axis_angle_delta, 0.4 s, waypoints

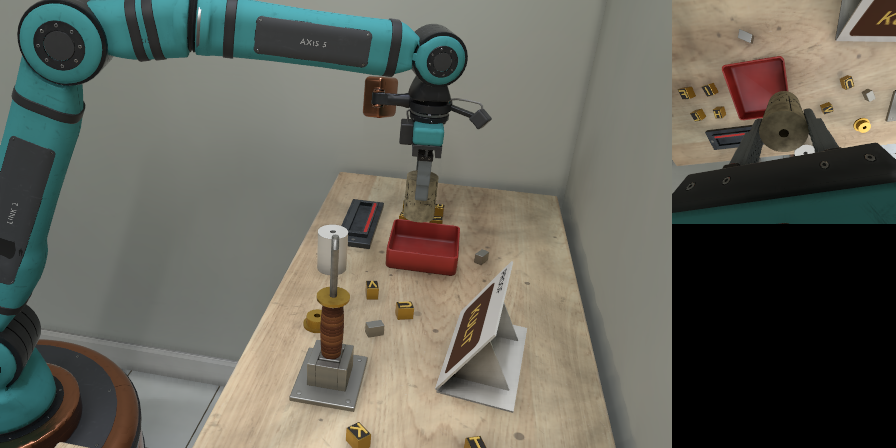R 833 -54 168, -1 0 -100, -27 -96 0, 53. Camera 510 -1026 614, 16 87 -46, 99 -16 3

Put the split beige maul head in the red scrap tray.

position: 3.2 4.6 -7.5; rotation: -0.01 -0.05 1.00 3.6; gripper: 4.3
